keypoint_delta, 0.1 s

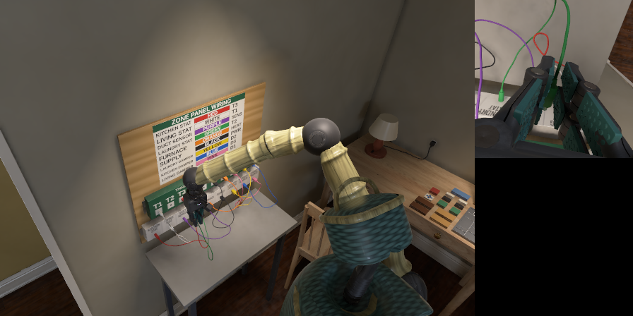R -120 1048 886, -1 100 2, -81 1 -58, 12. Camera 1332, 3 63 78, 100 -5 0

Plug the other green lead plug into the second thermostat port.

R450504518489500496509500508
